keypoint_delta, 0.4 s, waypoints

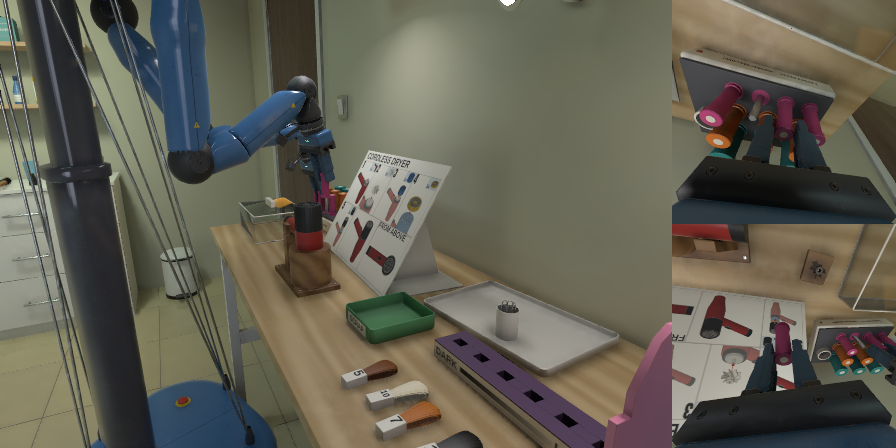R -33 166 1107, 22 96 18, -61 -1 79, 24. L -57 267 1398, 23 96 15, -53 0 85, 30. Base. Camera 377, -1 26 97, 100 3 0

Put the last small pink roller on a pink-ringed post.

R500501514496500504502500497 L492454500500500500500499500 B500500500
